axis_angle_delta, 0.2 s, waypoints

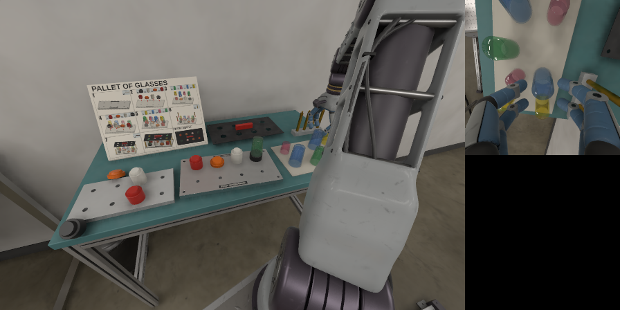R 647 -493 102, 0 0 -100, 100 -6 0, 48, tips 18 -32 147, 18 32 147, -18 33 146, -18 -33 147. Base. Camera 300 147 467, 66 -39 -63, -51 -86 0

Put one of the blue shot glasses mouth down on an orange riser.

position: 0.1 0.0 -1.9; gripper: 3.0; thumb: 0.0 1.0 0.0; index: 0.0 -1.0 0.0; middle: 0.0 -0.9 0.1; ring: 0.0 1.0 0.0
base: 0.0 0.0 0.0
